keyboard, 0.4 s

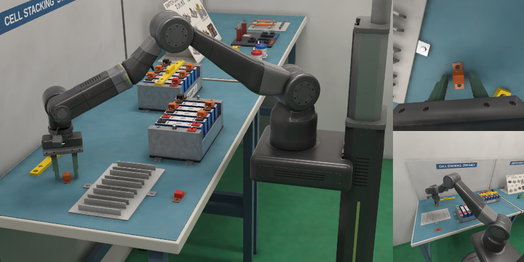R -401 829 1602, 0 100 0, -98 0 -18, 43. Base. Camera 845, -1 40 92, 100 3 0

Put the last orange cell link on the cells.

> x43
